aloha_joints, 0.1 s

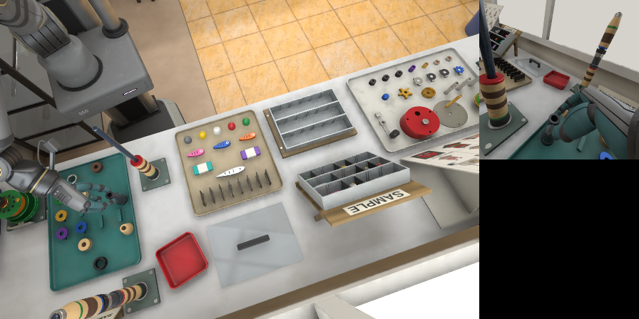R joints -15 32 -42 113 88 57 -77, 507 -21 829, -4 50 -87, 100 9 1, 9, tips 13 24 105, 13 55 105, 5 36 62. Torso joints 446. Base. Camera 792 239 1419, -34 11 -93, 46 89 -6
[-0.267, 0.554, -0.733, 1.964, 1.539, 0.990, -1.348, 0.12, 0.013, 0.024, 0.105, 0.013, 0.055, 0.105, 0.005, 0.036, 0.062, 0.446, 0.000, 0.000, 0.000]

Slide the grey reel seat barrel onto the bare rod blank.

[-0.275, 0.535, -0.743, 1.960, 1.517, 0.989, -1.324, 0.00, 0.013, 0.029, 0.105, 0.013, 0.050, 0.105, 0.005, 0.037, 0.062, 0.446, 0.000, 0.000, 0.000]
